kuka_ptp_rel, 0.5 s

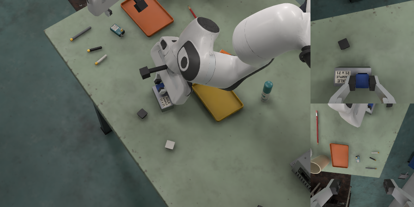R joints -15 -24 18 153 10 49 84, 450 -338 263, 1 1 -100, 100 2 1, 80. L joints 32 42 18 108 -90 23 -76, 481 -150 54, 50 -20 -85, -37 -93 0, 24. Camera 957 442 1452, -27 -36 -89, -73 68 -5

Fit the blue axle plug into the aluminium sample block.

L: PTP_REL {A1 0.45, A2 1.29, A3 -0.54, A4 -0.84, A5 -1.33, A6 -0.16, A7 1.26}
L: GRIP(0.0)
